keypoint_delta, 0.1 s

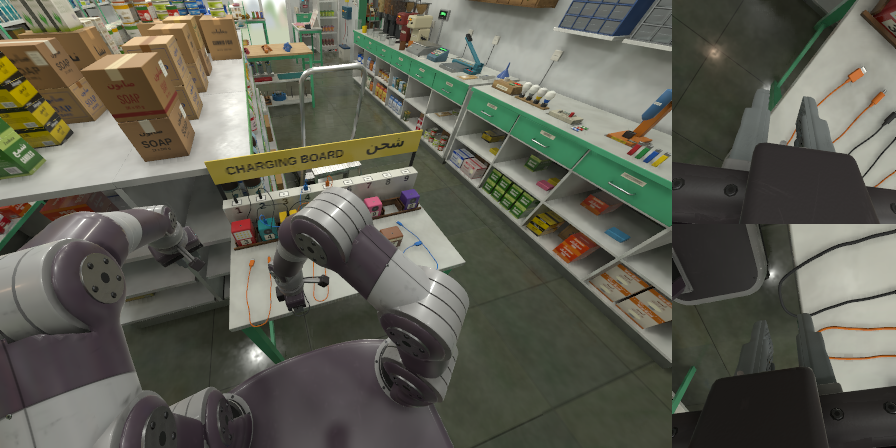R -117 687 282, 1 100 0, -29 0 96, 24. L -417 543 353, -23 95 23, 72 1 69, 25. Base. Camera 776, 0 74 67, 100 0 0

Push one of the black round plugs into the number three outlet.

R501500501 L500500500 B500500500
